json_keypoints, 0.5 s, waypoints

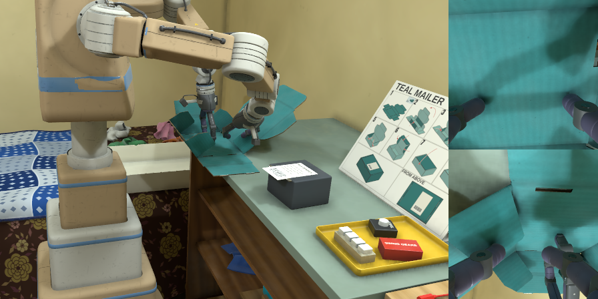R 444 -22 873, 1 75 -66, -100 2 0, 34, tips 0 -25 146, 0 25 146. L 391 91 838, 11 0 -99, 4 100 0, 73, tips 0 46 146, 0 -44 145. Base. Camera -111 -1331 1336, 35 87 -34, 94 -35 5
{"right": {"points": [442.5, -111.9, 952.7, 471.1, -22.8, 872.9, 417.2, -21.7, 873.0], "thumb": [0.0, -25.1, 146.0], "index": [0.0, 25.4, 146.4]}, "left": {"points": [378.4, 91.0, 957.0, 392.9, 137.6, 837.8, 389.5, 44.4, 837.5], "thumb": [0.0, 45.5, 146.0], "index": [0.0, -44.3, 145.1]}, "base": [0.0, 0.0, 0.000]}

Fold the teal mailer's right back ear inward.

{"right": {"points": [436.5, -121.5, 957.5, 466.6, -32.6, 877.7, 410.6, -31.3, 877.7], "thumb": [0.0, -27.2, 145.8], "index": [0.0, 25.4, 147.0]}, "left": {"points": [378.1, 92.0, 950.6, 392.3, 138.4, 831.6, 389.4, 46.4, 831.0], "thumb": [0.0, 44.6, 146.4], "index": [0.0, -44.2, 146.2]}}
